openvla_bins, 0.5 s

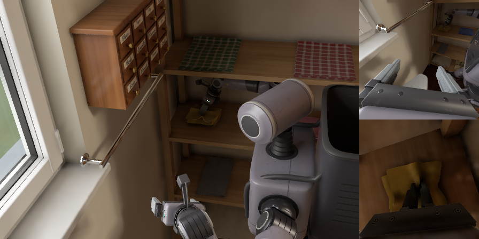R 116 -42 2096, -34 68 65, 37 -53 76, 14. L -15 225 1104, -24 -4 97, 97 9 24, 94. Camera 2082, -6 -83 -55

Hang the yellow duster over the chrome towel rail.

122 110 109 128 129 128 18 128 128 128 128 128 128 255
